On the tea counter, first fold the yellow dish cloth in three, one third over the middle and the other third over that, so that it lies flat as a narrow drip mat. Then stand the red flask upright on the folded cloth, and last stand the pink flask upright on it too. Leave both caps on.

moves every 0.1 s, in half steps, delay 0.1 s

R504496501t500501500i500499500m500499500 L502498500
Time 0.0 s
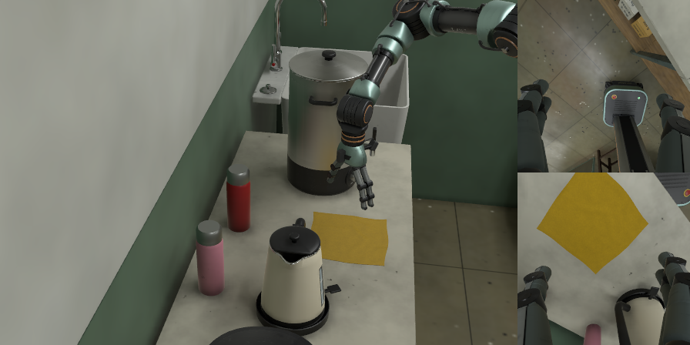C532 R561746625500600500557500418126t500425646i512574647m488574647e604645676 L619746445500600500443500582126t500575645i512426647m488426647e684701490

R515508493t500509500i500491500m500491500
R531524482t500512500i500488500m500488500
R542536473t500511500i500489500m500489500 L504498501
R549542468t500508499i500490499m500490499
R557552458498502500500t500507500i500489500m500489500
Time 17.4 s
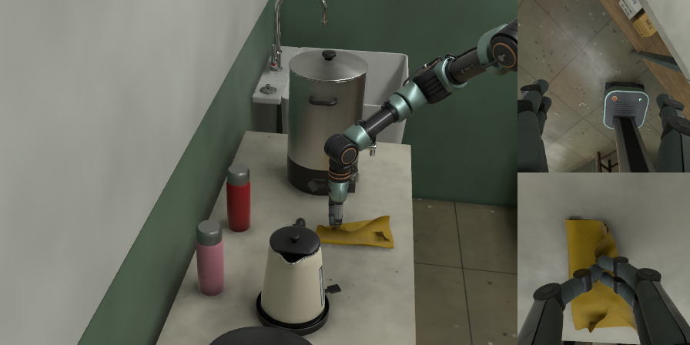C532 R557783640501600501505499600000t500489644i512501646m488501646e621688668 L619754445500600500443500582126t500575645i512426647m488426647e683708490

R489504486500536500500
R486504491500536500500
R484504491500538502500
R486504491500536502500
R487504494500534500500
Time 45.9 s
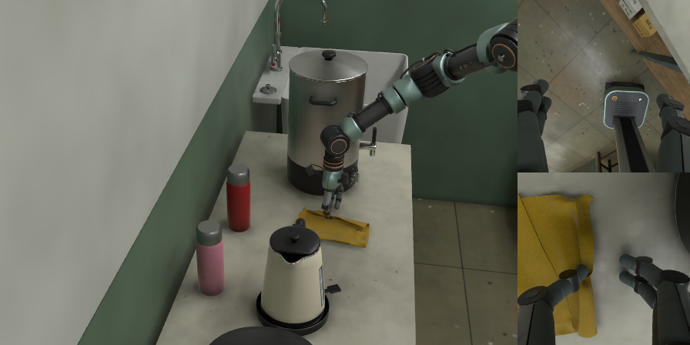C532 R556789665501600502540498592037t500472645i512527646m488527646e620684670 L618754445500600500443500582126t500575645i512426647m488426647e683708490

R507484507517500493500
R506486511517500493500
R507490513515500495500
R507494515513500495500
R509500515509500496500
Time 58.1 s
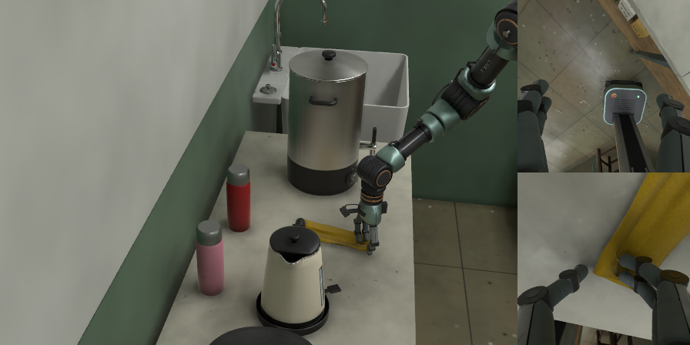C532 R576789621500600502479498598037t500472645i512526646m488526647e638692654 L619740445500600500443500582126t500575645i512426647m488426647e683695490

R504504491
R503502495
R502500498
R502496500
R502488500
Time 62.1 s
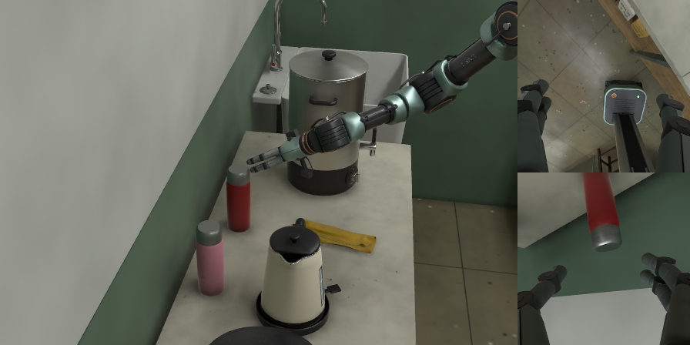C532 R504730640430553548442496419091t500445646i512553647m488554647e615687649 L618740445500600500443500582126t500575645i512426647m488426647e683695490

R490490502512492500500
R502496500502498502500
hold
hold
R504506499e500510498 L502508500e498506498
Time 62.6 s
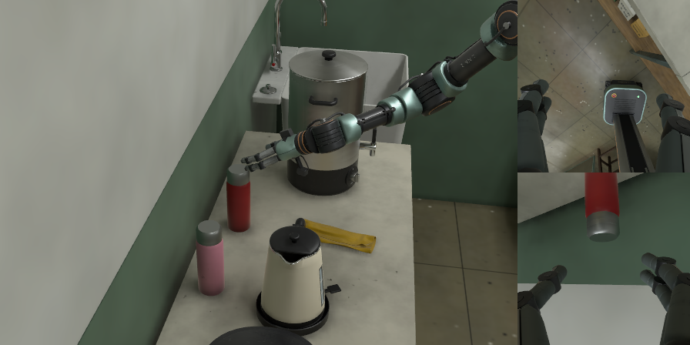C532 R502729640428550548445500417091t500445646i512553647m488554647e614687649 L619740445500600500443500582126t500575645i512426647m488426647e683695490

R504520499e500524498 L502522500e498522498
R504538499e499540496 L502538500e500536498
R502548500e501548494 L502550500e500542500
R502548500e500548492 L504550499e500544500
R502544500e499546494 L504546499e500542500
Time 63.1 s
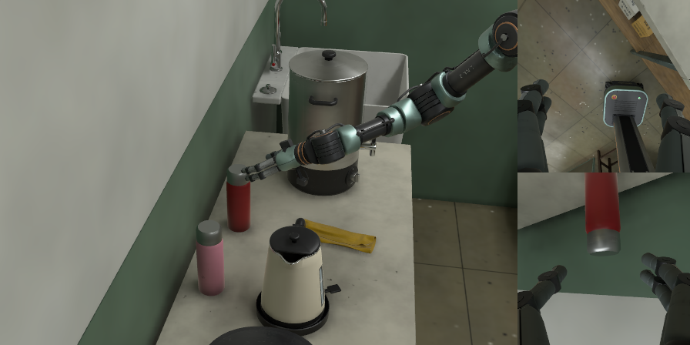C532 R502740640428550548445500417091t500445646i512553647m488554647e615696648 L619751445500600500443500582126t500575645i512426647m488426647e684704490

R504538499e499542496 L504540499e500540498
R504536501e500540498 L502538500e498540498
R504538501e500542498 L502538500e498540498
R502532500e498540500 L502532500e498540498
R502520500e496532503 L502522500e498534498
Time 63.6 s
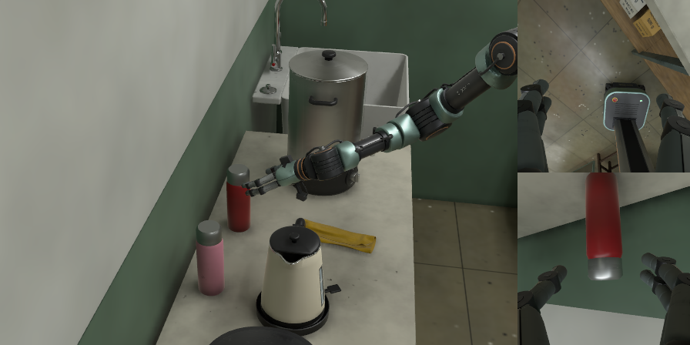C532 R502750640428550548445500417091t500445646i512553647m488554647e615707648 L619762445500600500443500582126t500575645i512426647m488426647e684715490

L502506500
hold
hold
hold
hold
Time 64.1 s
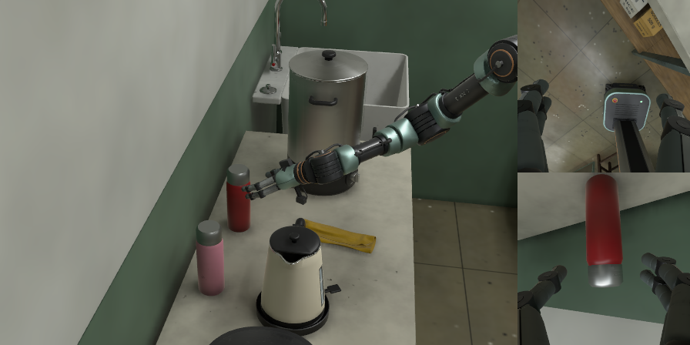C532 R502751641428550548445500417091t500445646i512553647m488554647e614709649 L619762445500600500443500582126t500575645i512426647m488426647e683717490

R485510509t500504500i500499500m500499500
R469522520t500510500i500494500m500494500
R464526523t500503500i500497500m500497500
R466524523t500507500i500494500m500495500
R470520522t500516499i500487500m500488500
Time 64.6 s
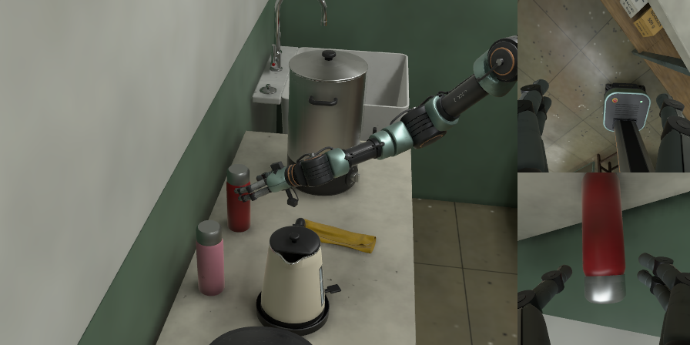C532 R495757645428550548445500417081t500451646i512550647m488550647e610709644 L618763445500600500443500582126t500575645i512426647m488426647e683717490

R474518521t500500501i500497500m500497500
R479514516t500493500i500504500m500503500
R482512514t500488500
R491506508t500494499i500505500
hold
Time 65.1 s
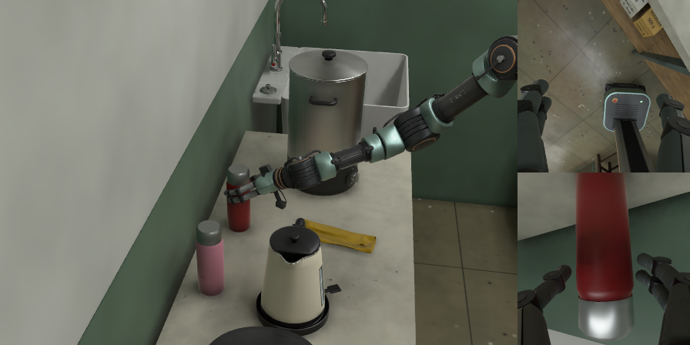C532 R489761649428550548445500417083t500449646i512549647m488549647e605708639 L618763445500600500443500582126t500575645i512426647m488426647e683717490

R504496499
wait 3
Rt500507500i500495500m500495500
hold
Ri500495500
Rt500502500i500495500m500495500
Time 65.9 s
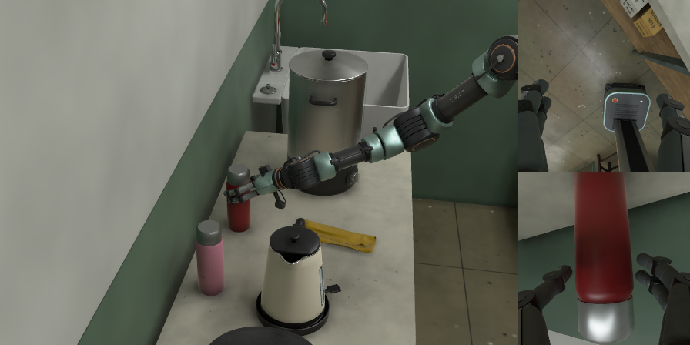C532 R489761649428550548445500417076t500454645i512547647m488547647e605708639 L618763445500600500443500582126t500575645i512426647m488426647e683717490

Ri500495500m500495500
Rt500501500i500495500m500495500
Rt500504500i500495500m500495500
Rt500505500i500495500m500495500
Rt500505500i500501500m500495500
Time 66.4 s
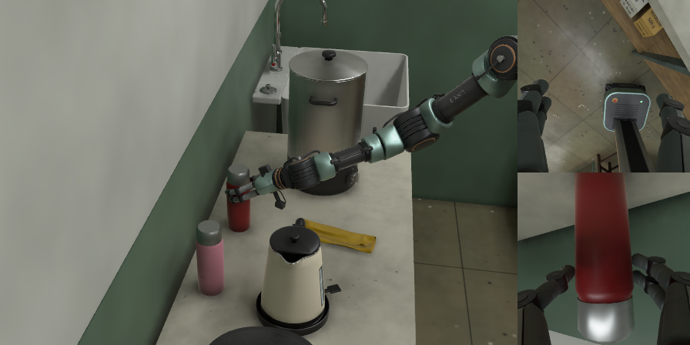C532 R489761649428550548445500417067t500456645i512541647m488541647e605708639 L618763445500600500443500582126t500575645i512426647m488426647e683717490

Rt500501500i500499500m500499500
Rt500513499i500490499m500490499
Rt500526494i500478496m500480496
Rt500536489i500471493m500472493
hold
R504484499t500536489i500470493m500470493
R506464499
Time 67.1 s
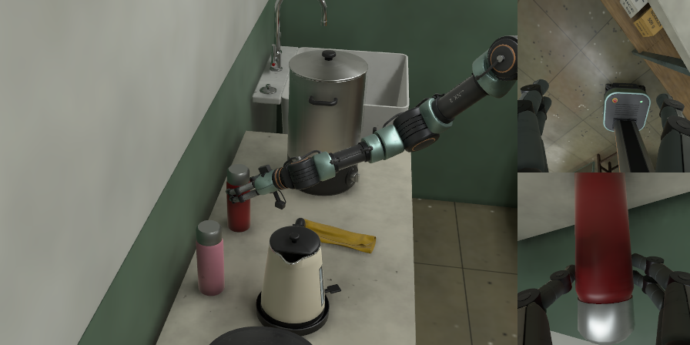C532 R489761649428550548445500417060t500461645i512539646m488538647e605708639 L618763445500600500443500582126t500575645i512426647m488426647e683717490

R516450497500498502500
R536450495
R554460494500498502500
R566466491500496500500
R577474487500496500500
